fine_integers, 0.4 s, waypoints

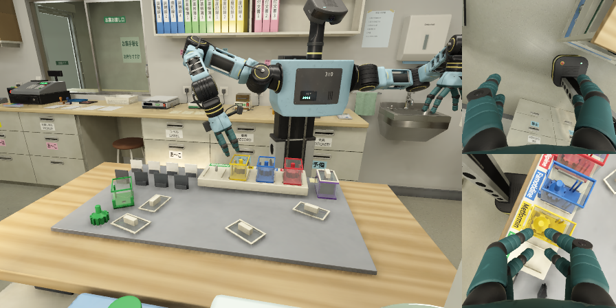R 299 -386 989, -3 37 -93, 100 10 1, 16, tips 19 -16 131, 19 16 131, -19 16 131, -19 -17 131. L 301 420 1110, 0 0 -100, 0 -100 0, 112, tips 19 66 131, 19 -66 131, -19 -66 131, -19 66 131. Base. Camera 1158 -514 1281, -93 14 -34, 15 99 0
29863,-38578,98883,-19053,-21054,-3742,1553,1857,-1591,13124,1857,1583,13127,-1857,1649,13085,-1857,-1664,13109,30119,41977,110958,31406,24,-48,11170,1857,6610,13104,1857,-6608,13104,-1857,-6608,13104,-1857,6612,13102,0,0,0

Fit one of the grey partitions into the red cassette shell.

29967,-56290,96198,-23988,-19284,-1200,1528,1857,-1569,13146,1857,1609,13143,-1857,1660,13080,-1857,-1699,13080,30097,41961,110976,31415,33,-35,11170,1857,6611,13104,1857,-6608,13104,-1857,-6608,13104,-1857,6615,13101,-23,-10,-2
